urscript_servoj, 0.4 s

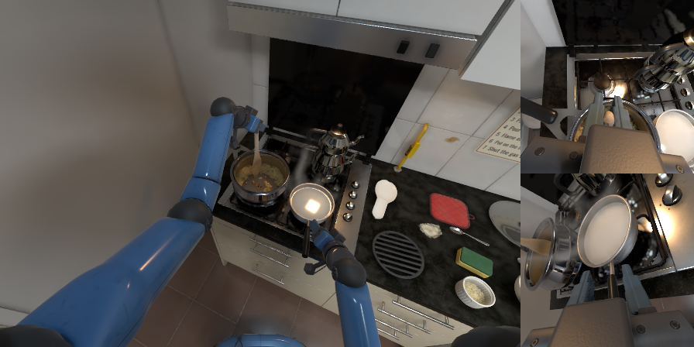R joints -1 -25 125 6 -45 37, 463 -197 200, 82 8 -57, -32 -76 -56, 42. L joints -11 47 65 22 -71 -28, 795 3 366, 56 -46 -69, -64 -77 0, 14. Torso joints 839. Base. Head 0 50. Camera 108 0 911, 64 0 -77, 0 -100 0
servoj([-0.0089, -0.4323, 2.1821, 0.0981, -0.7920, 0.6400]) # right
rq_move(140) # right
servoj([-0.1843, 0.8286, 1.1289, 0.3817, -1.2407, -0.4968]) # left
rq_move(218) # left
set_torso([0.839])
set_base([0.000, 0.000, 0.0000])
set_head([0.0014, 0.8721])

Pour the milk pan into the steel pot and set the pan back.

servoj([-0.0081, -0.4329, 2.1827, 0.0988, -0.7919, 0.6391]) # right
servoj([-0.1100, 0.7316, 1.3168, 0.4188, -1.3505, -0.5251]) # left
rq_move(254) # left
set_base([0.000, 0.000, -0.0003])
set_head([0.0042, 0.8706])
